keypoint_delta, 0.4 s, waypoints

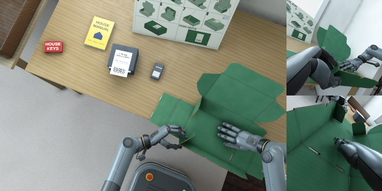R 429 1136 -30, 4 100 1, -87 4 50, 29, tips 58 103 74, 33 143 96, 6 155 99, -22 144 96. L 163 1073 -26, 91 24 -33, -39 30 -87, 31, tips 17 -23 124, 26 -70 124, 6 -70 125, -15 -70 121. Base. Camera 1888, 0 99 16, 100 0 0

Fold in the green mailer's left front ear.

R498518501505495491532501476t501500500i500498502m500467526r500500500 L523503490501499502496504486t500493500i500504500m500506500r501508500 B500500500
